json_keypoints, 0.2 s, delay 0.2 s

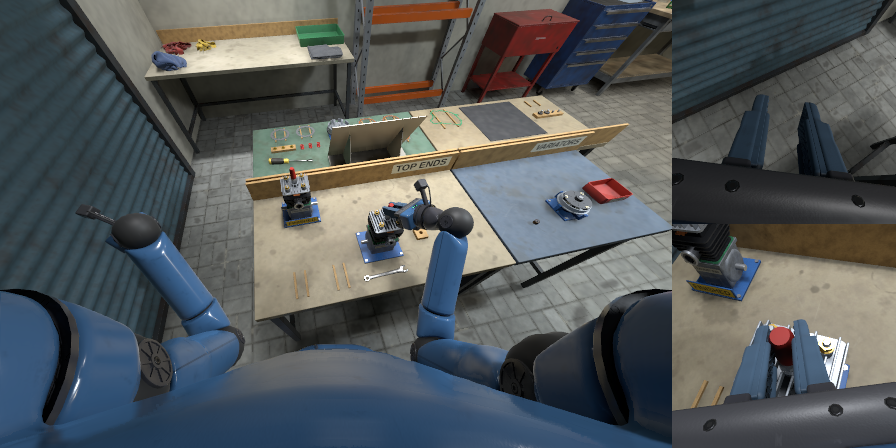R 545 -173 238, 65 49 -58, 61 -80 0, 19. L 426 566 278, 35 70 -62, 89 -45 0, 28. Base. Head 0 56. Camera 101 0 807, 56 0 -83, 0 -100 0
{"right": {"points": [467.2, -231.8, 307.5, 533.0, -157.4, 237.5, 556.7, -188.4, 237.6]}, "left": {"points": [383.5, 482.0, 352.3, 447.6, 555.2, 278.0, 404.4, 577.2, 278.2]}, "base": [0.0, 0.0, 0.000], "head": [0.000, 0.977]}

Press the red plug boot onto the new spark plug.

{"right": {"points": [467.8, -231.8, 306.5, 529.0, -150.6, 236.9, 563.0, -195.1, 237.4]}, "left": {"points": [383.5, 482.0, 352.1, 447.6, 555.2, 277.8, 404.4, 577.2, 278.0]}, "base": [-0.1, 0.0, 0.000], "head": [-0.001, 0.976]}
